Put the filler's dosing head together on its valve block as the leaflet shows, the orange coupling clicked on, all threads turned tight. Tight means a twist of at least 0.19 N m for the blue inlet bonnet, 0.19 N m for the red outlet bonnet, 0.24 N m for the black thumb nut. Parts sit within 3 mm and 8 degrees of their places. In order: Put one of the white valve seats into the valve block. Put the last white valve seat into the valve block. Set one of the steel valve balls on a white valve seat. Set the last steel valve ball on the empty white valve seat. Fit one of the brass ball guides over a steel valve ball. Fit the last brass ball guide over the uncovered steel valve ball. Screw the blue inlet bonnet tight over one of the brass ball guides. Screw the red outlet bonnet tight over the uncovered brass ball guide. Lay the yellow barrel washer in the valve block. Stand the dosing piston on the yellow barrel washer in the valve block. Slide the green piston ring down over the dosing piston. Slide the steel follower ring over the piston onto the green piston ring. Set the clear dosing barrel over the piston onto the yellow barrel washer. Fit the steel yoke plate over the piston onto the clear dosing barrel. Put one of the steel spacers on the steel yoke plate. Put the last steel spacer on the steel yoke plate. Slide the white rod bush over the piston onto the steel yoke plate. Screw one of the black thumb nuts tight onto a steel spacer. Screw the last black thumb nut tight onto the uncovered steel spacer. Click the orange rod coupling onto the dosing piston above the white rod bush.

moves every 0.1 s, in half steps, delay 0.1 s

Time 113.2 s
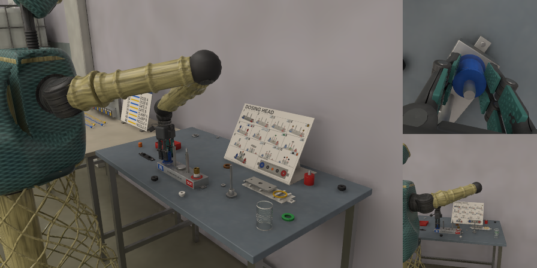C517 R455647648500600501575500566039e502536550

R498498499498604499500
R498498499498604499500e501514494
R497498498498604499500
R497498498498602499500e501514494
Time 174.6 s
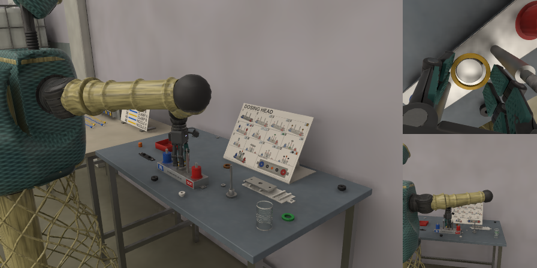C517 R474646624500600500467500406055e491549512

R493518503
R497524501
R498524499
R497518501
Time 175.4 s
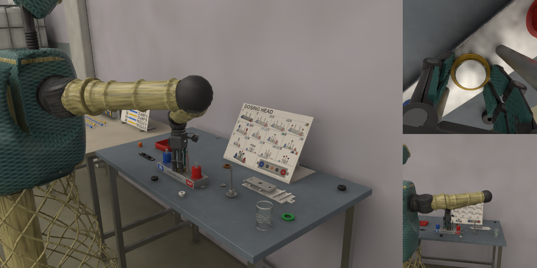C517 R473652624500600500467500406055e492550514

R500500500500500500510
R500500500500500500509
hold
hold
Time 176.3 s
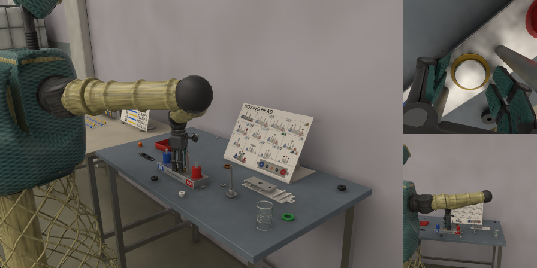C517 R473651624500600500467500406064e492550514

R497418501e486482473
R497402501e485476475
R500398500e485474479
R509410493499498502500e482478475
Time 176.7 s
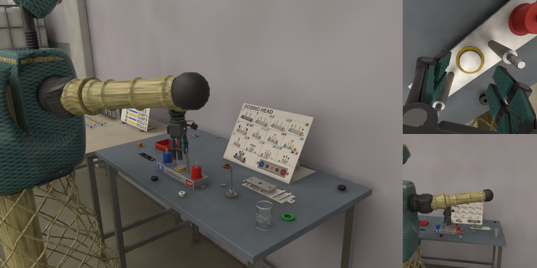C517 R473631624500600500467500406064e489544508

R518428483499496502468e478492466
R537450462500492500500
R556470442500488500500
R568484429499484502500
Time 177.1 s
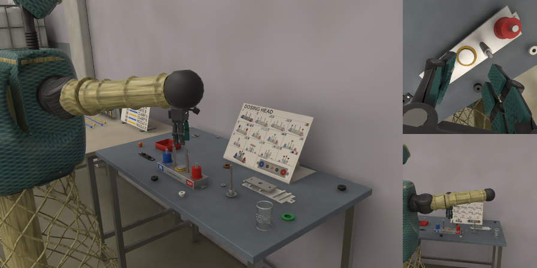C517 R479618619500600500471500404031e482546497

R574490423499482502500
R577496423500482500500
R577498423498484499500
R578500421498484499500
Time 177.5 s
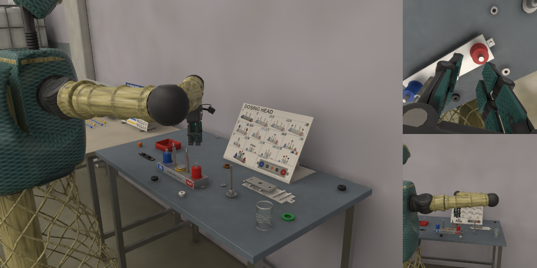C517 R495616602499600501484501401032e471554483

R578502421498482499500
R578504421499482497500
R578506421499482497500
R576510424498484499500
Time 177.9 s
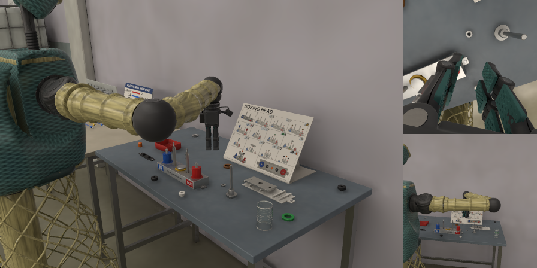C517 R512616585500600501497501400032e463561475

R570512430498486499500
R556514445498488499500
R542516458499490497500
R524518475499494497500
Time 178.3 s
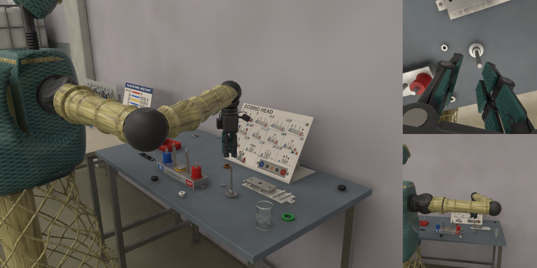C517 R526619572499600500507500400032e459564472

R508518491
R500510500
hold
hold
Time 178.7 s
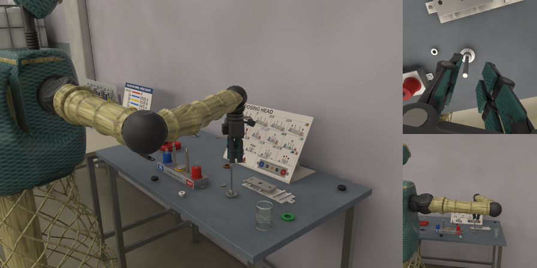C517 R529622569500600500508500400032e459564471

hold
R498498503
R498498503
R497498505
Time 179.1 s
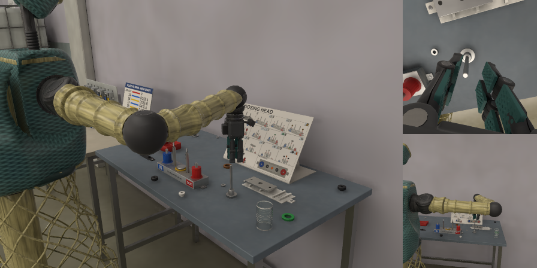C517 R529622569500600500508500400032e459564472

hold
hold
hold
hold
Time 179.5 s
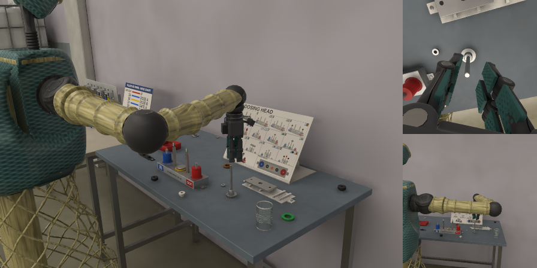C517 R529622570500600500508500400032e459564472

R502510501
R502520501
R502534501
R502544501
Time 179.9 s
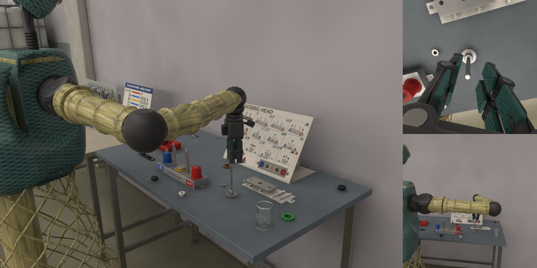C517 R529624570500600500508500400032e460564472

R501548503
R499544502
R496534502
R496522502
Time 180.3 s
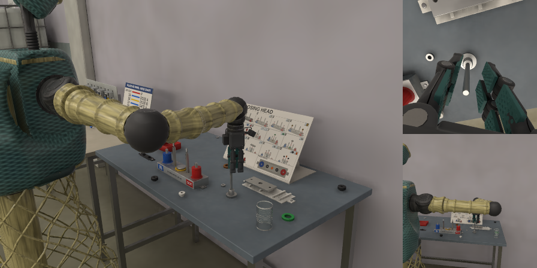C517 R529635570500600500508500400032e461564473

R497510501
hold
hold
R499498502500500500475
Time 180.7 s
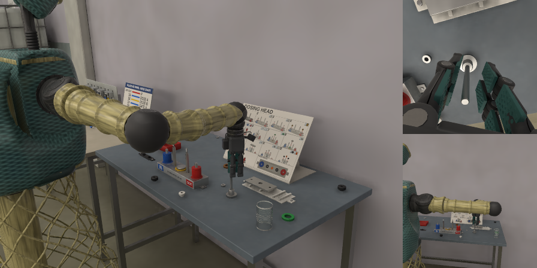C517 R529637570500600500508500400032e460564473

hold
hold
R499500502
hold
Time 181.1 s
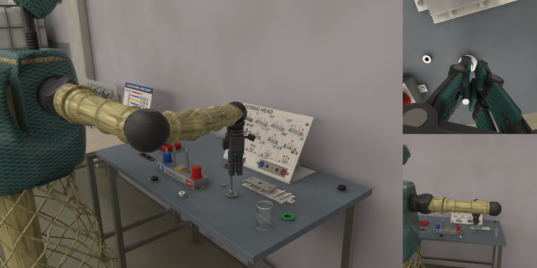C517 R529637570500600500508500400009e461564473

hold
R499500502500500500497
hold
hold
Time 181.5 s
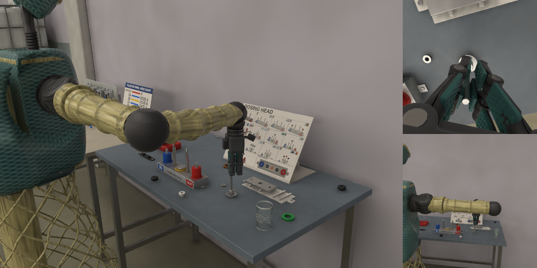C517 R529637570500600500508500400009e461564473

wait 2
R499488502
R499474502
R493464508500498500500
R482458517500496500500
